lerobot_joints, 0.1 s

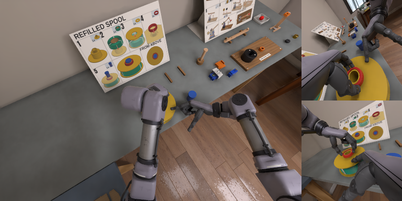R joints 48 -18 34 52 -74 -19, 556 142 57, -58 61 -54, 74 67 -2, 72, tips 15 -12 123, 26 107 124, 5 43 74, -11 40 66, -27 38 60. L joints 28 6 89 25 -85 -30, 606 254 81, 0 1 -100, -83 55 0, 52, tips 14 -12 124, 23 -79 126, 5 -79 125, -12 -42 56, -28 -40 51. Torso joints 545. Base. Camera 369 246 646, 39 7 -92, 16 -99 -1
{"right_j1.pos": 48.1, "right_j2.pos": -18.5, "right_j3.pos": 33.7, "right_j4.pos": 52.1, "right_j5.pos": -74.2, "right_j6.pos": -19.4, "right_grip.pos": 75, "right_thumb_x.pos": 14.9, "right_thumb_y.pos": -12.4, "right_thumb_z.pos": 122.9, "right_index_x.pos": 26.1, "right_index_y.pos": 106.8, "right_index_z.pos": 123.8, "right_middle_x.pos": 5.0, "right_middle_y.pos": 43.3, "right_middle_z.pos": 74.0, "right_ring_x.pos": -11.3, "right_ring_y.pos": 40.1, "right_ring_z.pos": 65.9, "right_little_x.pos": -27.0, "right_little_y.pos": 37.6, "right_little_z.pos": 59.6, "left_j1.pos": 28.2, "left_j2.pos": 6.0, "left_j3.pos": 88.9, "left_j4.pos": 25.1, "left_j5.pos": -85.3, "left_j6.pos": -30.0, "left_grip.pos": 54, "left_thumb_x.pos": 14.4, "left_thumb_y.pos": -12.3, "left_thumb_z.pos": 124.3, "left_index_x.pos": 23.4, "left_index_y.pos": -78.7, "left_index_z.pos": 125.6, "left_middle_x.pos": 5.0, "left_middle_y.pos": -79.3, "left_middle_z.pos": 125.4, "left_ring_x.pos": -11.7, "left_ring_y.pos": -42.2, "left_ring_z.pos": 56.3, "left_little_x.pos": -27.7, "left_little_y.pos": -39.9, "left_little_z.pos": 51.3, "t1.pos": 545.1, "forward.pos": 0.0, "left.pos": 0.0, "turn_left.pos": 0.0}

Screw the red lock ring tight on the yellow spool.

{"right_j1.pos": 48.1, "right_j2.pos": -18.8, "right_j3.pos": 33.1, "right_j4.pos": 49.8, "right_j5.pos": -74.1, "right_j6.pos": -17.4, "right_grip.pos": 76, "right_thumb_x.pos": 15.0, "right_thumb_y.pos": -12.4, "right_thumb_z.pos": 123.1, "right_index_x.pos": 26.1, "right_index_y.pos": 110.7, "right_index_z.pos": 121.8, "right_middle_x.pos": 5.0, "right_middle_y.pos": 43.2, "right_middle_z.pos": 73.7, "right_ring_x.pos": -11.4, "right_ring_y.pos": 40.1, "right_ring_z.pos": 65.9, "right_little_x.pos": -27.2, "right_little_y.pos": 37.4, "right_little_z.pos": 59.1, "left_j1.pos": 35.2, "left_j2.pos": 10.2, "left_j3.pos": 78.7, "left_j4.pos": 41.9, "left_j5.pos": -94.2, "left_j6.pos": -54.2, "left_grip.pos": 38, "left_thumb_x.pos": 16.1, "left_thumb_y.pos": -30.7, "left_thumb_z.pos": 122.5, "left_index_x.pos": 22.4, "left_index_y.pos": -69.8, "left_index_z.pos": 124.6, "left_middle_x.pos": 5.0, "left_middle_y.pos": -69.3, "left_middle_z.pos": 123.3, "left_ring_x.pos": -11.6, "left_ring_y.pos": -42.2, "left_ring_z.pos": 56.3, "left_little_x.pos": -27.5, "left_little_y.pos": -40.0, "left_little_z.pos": 51.3, "t1.pos": 544.5, "forward.pos": 0.0, "left.pos": -0.1, "turn_left.pos": 0.0}
